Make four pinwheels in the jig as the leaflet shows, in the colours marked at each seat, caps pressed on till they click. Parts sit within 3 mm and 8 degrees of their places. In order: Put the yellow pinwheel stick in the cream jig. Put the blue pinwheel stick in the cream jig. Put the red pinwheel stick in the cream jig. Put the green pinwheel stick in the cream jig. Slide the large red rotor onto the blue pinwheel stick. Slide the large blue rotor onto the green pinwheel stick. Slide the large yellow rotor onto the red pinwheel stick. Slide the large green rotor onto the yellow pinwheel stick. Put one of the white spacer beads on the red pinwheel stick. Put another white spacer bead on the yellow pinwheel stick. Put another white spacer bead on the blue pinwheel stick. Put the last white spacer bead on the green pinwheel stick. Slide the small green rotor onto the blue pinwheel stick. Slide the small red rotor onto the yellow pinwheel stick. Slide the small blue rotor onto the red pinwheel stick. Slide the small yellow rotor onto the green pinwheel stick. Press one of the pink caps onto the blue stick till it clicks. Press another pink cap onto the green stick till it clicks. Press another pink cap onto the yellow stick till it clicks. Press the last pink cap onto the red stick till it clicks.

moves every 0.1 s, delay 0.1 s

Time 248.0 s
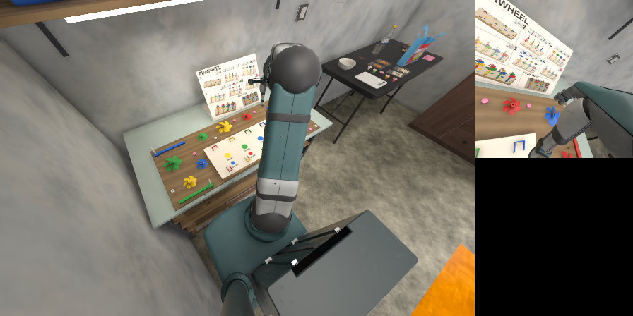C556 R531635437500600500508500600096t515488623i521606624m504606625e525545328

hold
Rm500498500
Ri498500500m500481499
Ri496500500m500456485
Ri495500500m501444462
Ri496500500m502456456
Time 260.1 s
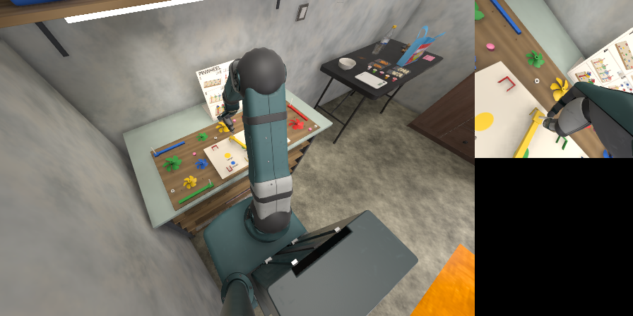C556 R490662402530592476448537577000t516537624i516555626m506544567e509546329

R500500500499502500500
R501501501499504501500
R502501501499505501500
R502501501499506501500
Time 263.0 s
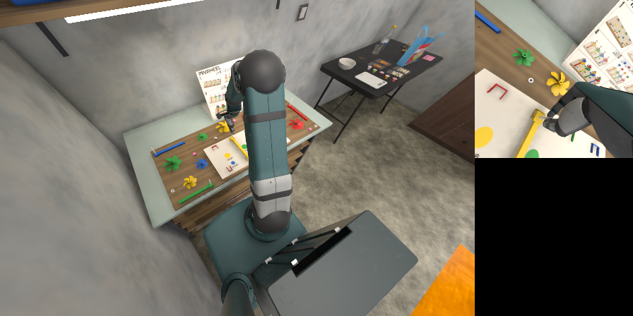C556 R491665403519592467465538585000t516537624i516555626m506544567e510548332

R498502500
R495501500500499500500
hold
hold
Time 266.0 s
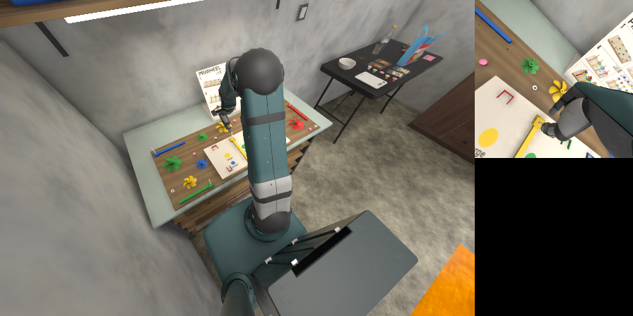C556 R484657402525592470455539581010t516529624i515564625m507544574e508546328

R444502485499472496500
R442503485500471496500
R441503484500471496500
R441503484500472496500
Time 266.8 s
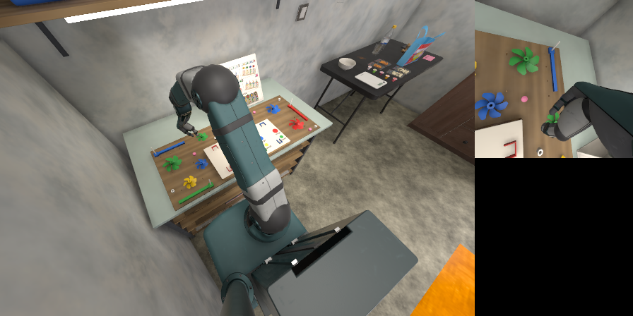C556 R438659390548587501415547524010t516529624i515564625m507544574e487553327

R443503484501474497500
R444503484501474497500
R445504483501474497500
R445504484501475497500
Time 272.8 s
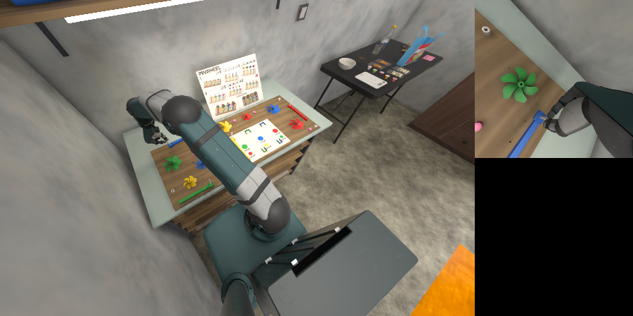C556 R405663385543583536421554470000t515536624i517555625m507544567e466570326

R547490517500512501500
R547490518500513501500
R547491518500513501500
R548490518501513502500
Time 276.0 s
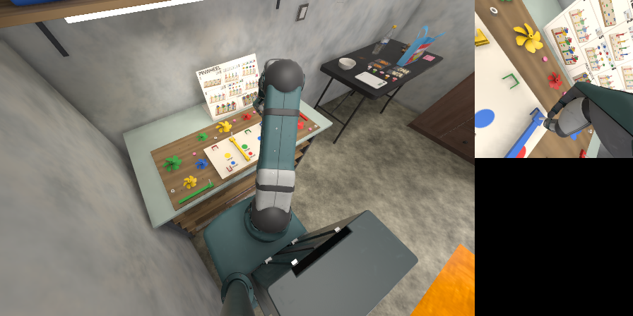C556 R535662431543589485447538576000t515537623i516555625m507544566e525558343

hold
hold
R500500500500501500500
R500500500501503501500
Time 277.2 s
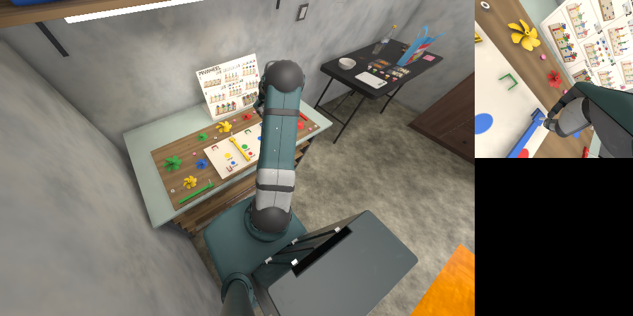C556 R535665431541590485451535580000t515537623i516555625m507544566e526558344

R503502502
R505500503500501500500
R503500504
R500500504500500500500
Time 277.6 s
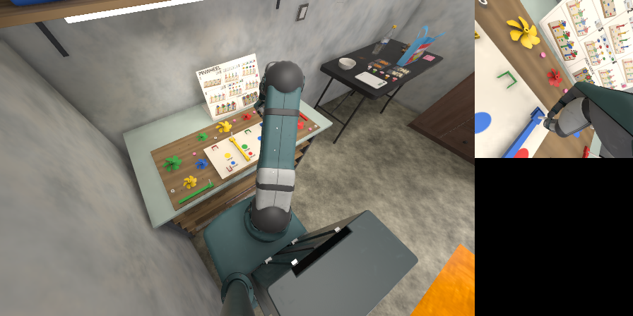C556 R537666432540590485451535580000t515537623i516555625m507544566e526559345

hold
R499500501
hold
R500500500
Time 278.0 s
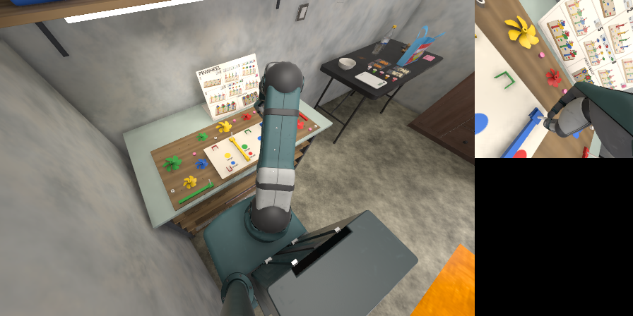C556 R536666433540590485451535580000t515537623i516555625m507544566e526560346

hold
hold
Rt500502500i500498500
Rt500501500i500499500
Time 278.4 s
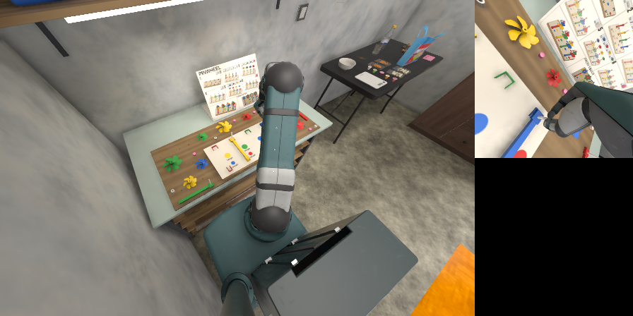C556 R536666433540590485451535580000t515537623i516555625m507544566e526560346

Rt500498500i500502500
Rt500496500i499504500
Rt500493500i499508500m500500502
Rt500493500i499508500m500501503
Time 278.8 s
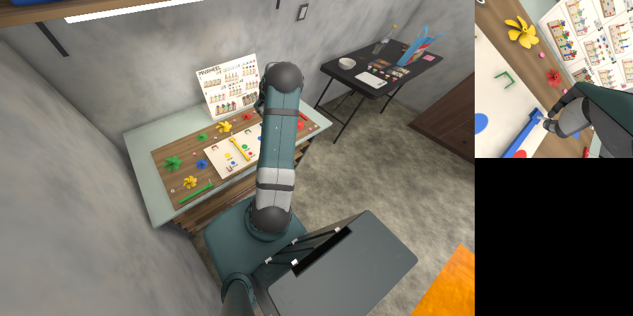C556 R536666433540590485451535580001t515534624i516557625m507544566e526560346

Rm500501504
Rt500498500m499501504
Rt500500501m499500502
Rm500500502
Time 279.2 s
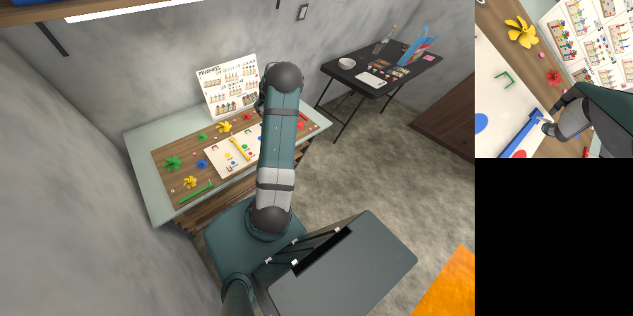C556 R536666433540590485451535580011t515529624i515564625m506545571e526560346

Rm500500502
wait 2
Rm500499501
hold
Rm500499501
hold
Rm500500501
hold
R500496499
R499490498
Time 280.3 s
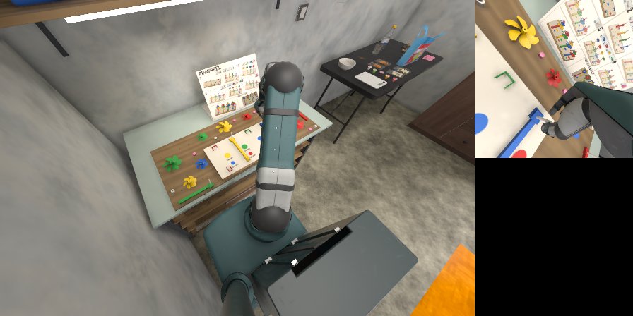C556 R536666433540590485451535580010t515529625i515565625m506544574e526560346

R497482491499500500500
R494474481497501501500
R492471470496502501500
R489472461495503502500
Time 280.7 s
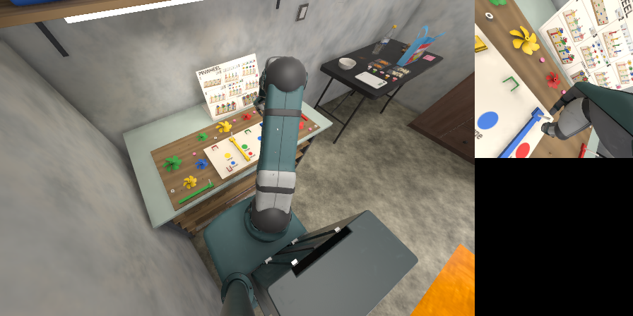C556 R535658427540590483452537579010t515529625i515565625m506544574e526555341

R488474457494503502500
R488475456494502502500
R490479463494502501500
R492485474
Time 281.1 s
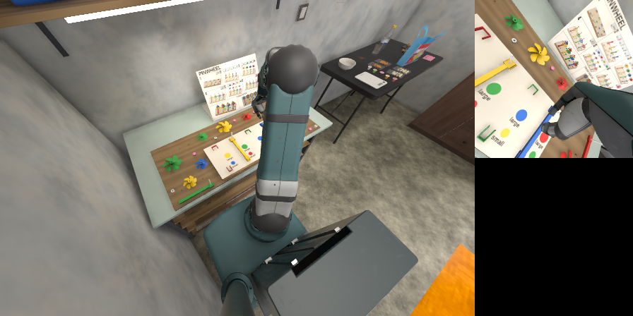C556 R530647410537590475453541578010t515529625i515565625m506544574e524544327

R495492486497501501500
hold
hold
hold
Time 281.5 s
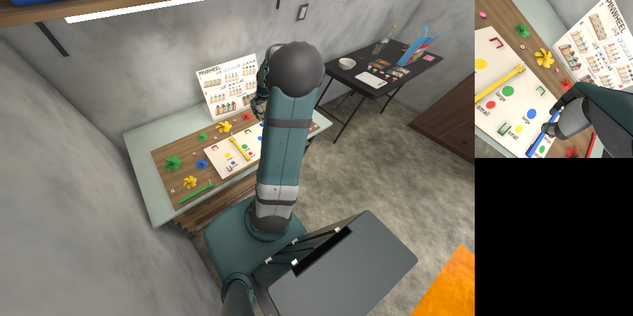C556 R528644404536589472454543578010t515529625i515565625m506544574e523541321

B500500498
B500500494
B500500486
B500500478
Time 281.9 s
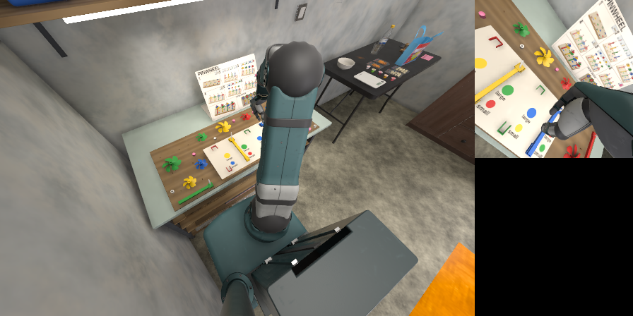C556 R528644404536589472454543578010t515529625i515565625m506544574e523541322

R501500500500500500500 B500500471
B500500464
B500500457
B500500451
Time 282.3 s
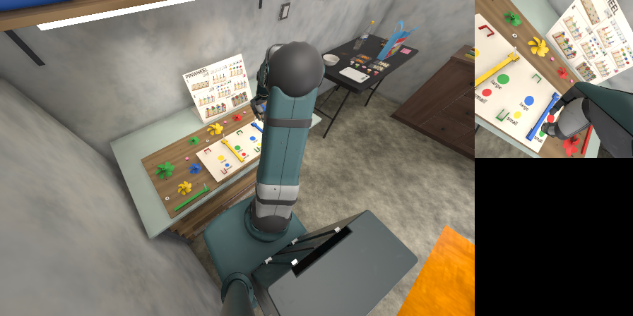C556 R528644404536589472454543577010t515529625i515565625m506544574e522541322

R501500500 B500500445
B500500439
B500500434
B500500429
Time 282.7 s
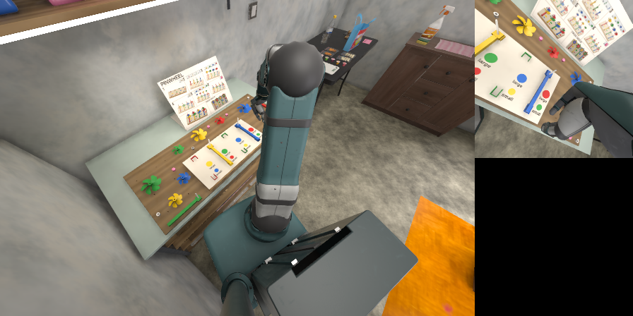C556 R529644404536589472454543578010t515529625i515565625m506544574e522541322

B500500425
B500500421
B500500419
R501500500 B500500416
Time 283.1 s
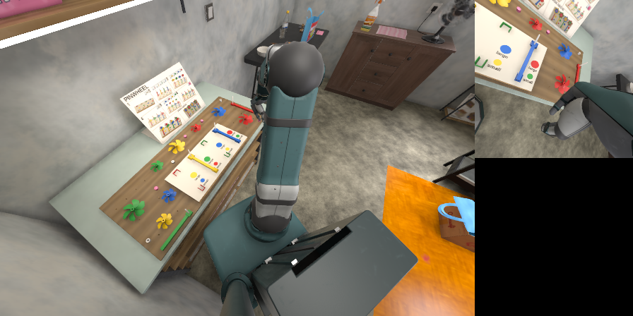C556 R529644404536589472454543577010t515529625i515565625m506544574e521541321

B500500414
B500500412
B500500412
B500500412
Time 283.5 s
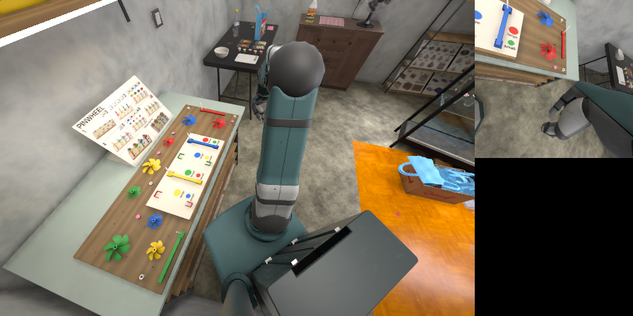C556 R529644404536589472454543577010t515529625i515565625m506544574e521541321

B500500413
B500500414
B500500416
B500500419
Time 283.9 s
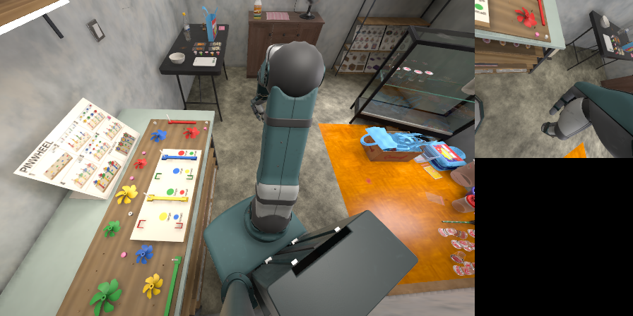C556 R529644404536589472454543577010t515529625i515565625m506544574e521541322

B500500423
B500500426
B500500430
B500500435
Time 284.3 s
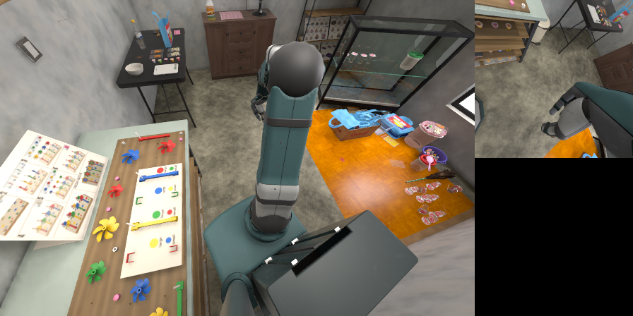C556 R529644404536589472454543578010t515529625i515565625m506544574e522541322

B500500441
B500500447
R499500500 B500500453
B500500459
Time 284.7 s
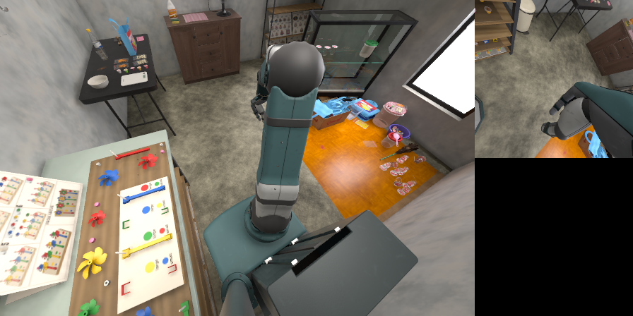C556 R529644404536589472454543578010t515529625i515565625m506544574e522541322

B500500467
B500500474
B500500481
B500500488
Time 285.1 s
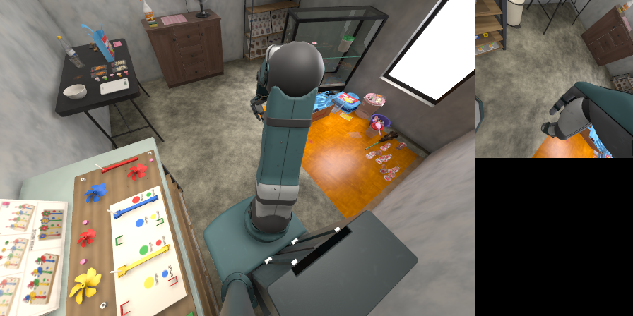C556 R528644404536589472454543578010t515529625i515565625m506544574e522541322

R499499499 B501500495
B508500499
R499500500 B519500501
B533500501
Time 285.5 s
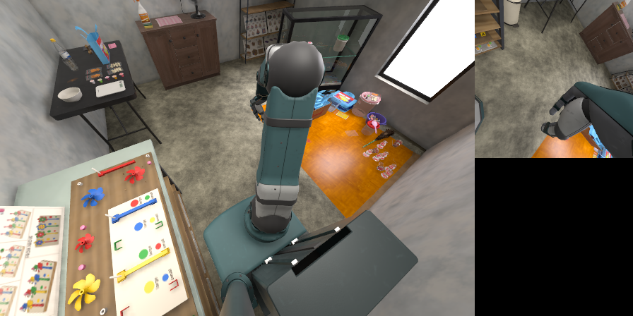C556 R528644405536589472454543578010t515529625i515565625m506544574e523541321

B545500501
B555500500
B561500500
B565500500
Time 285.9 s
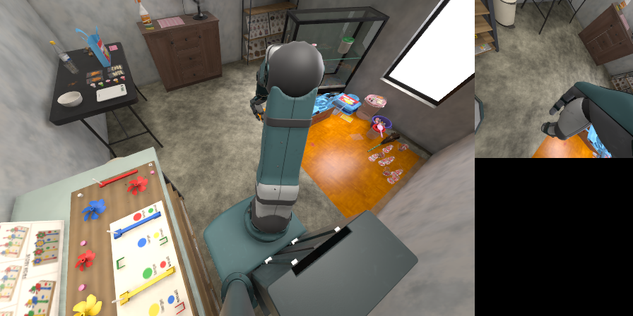C556 R528644404536589472454543578010t515529625i515565625m506544574e524541319

B566500500
B564500500
B559500500
B551500500
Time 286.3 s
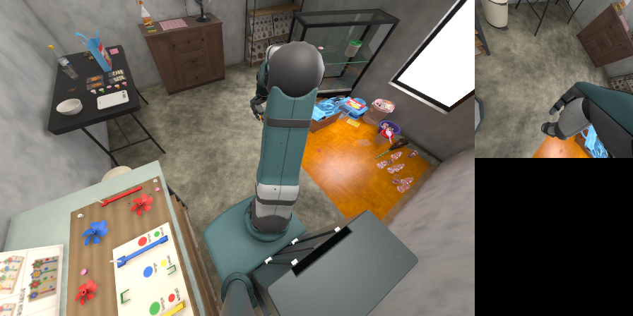C556 R528644404536589472454543577010t515529625i515565625m506544574e524541319

B541500500
B529500500
B515500500
B504500502
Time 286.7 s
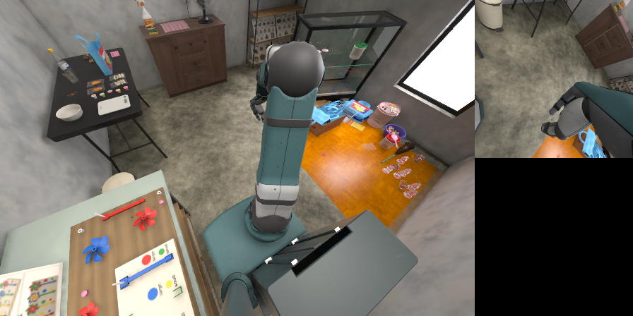C557 R528644404536589472454543577010t515529625i515565625m506544574e523541320

B500500507
B499500515
B500500524
B500500532
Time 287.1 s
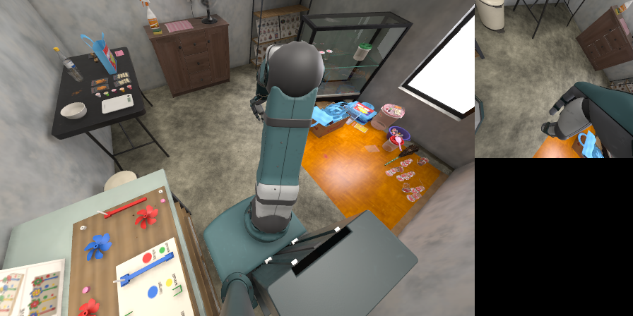C556 R528644404536589472454543577010t515529625i515565625m506544574e523541321

B500500539
R499500500 B500500545
B500500552
B500500559
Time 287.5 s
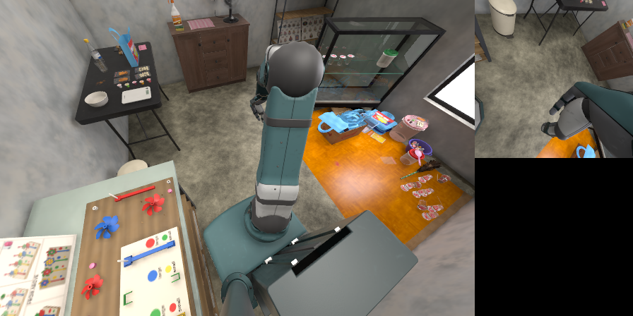C556 R528644404536589472454543577010t515529625i515565625m506544574e524541322

B500500564
B500500569
R499500500 B500500573
B500500578
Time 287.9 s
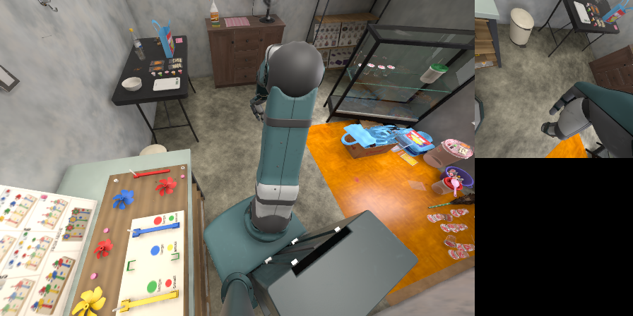C556 R528644404536589472454543577010t515529625i515565625m506544574e524541322

B500500581
B500500584
R500500500500499500500 B500500586
B500500587
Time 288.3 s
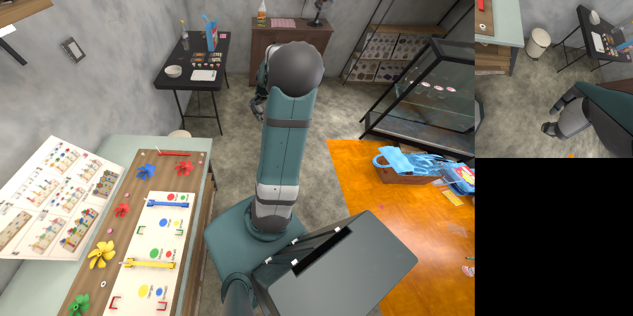C556 R528644404536589472454543577010t515529625i515565625m506544574e524541322

B500500588
B500500587
B500500586
B500500585
